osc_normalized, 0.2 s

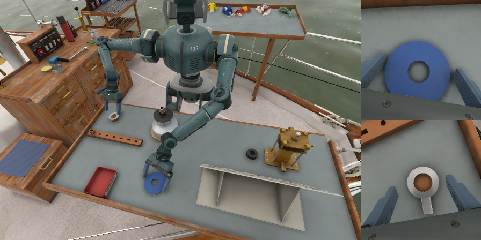R 361 -384 956, 41 -7 -91, -16 -99 0, 77. L 698 1 911, 60 -22 -77, -34 -94 0, 110. Base. Camera 997 249 1724, -63 -21 -75, -26 96 -5

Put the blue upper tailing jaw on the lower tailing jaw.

[0.000, 0.000, 0.000, 0.000, 0.000, 0.000, -0.40, 0.001, -0.001, -0.026, 0.000, 0.000, 0.000, -1.00, 0.000, 0.000, 0.000]
